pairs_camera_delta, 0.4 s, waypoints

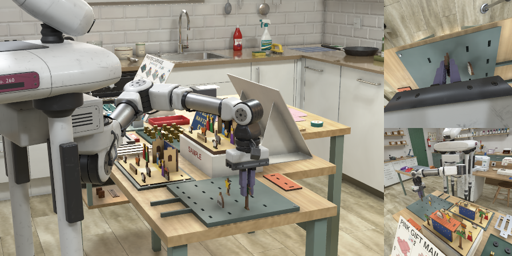R 153 175 1594, 1 97 25, -93 10 -36, 10. Base. Camera 1483, -1 -97 -25

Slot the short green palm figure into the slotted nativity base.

position x=+0 y=-10 z=-3 rotation rx=-0.3 ry=+0.1 rz=-0.1 grip=-10 | base forward=+0 left=+0 turn_left=+0.0
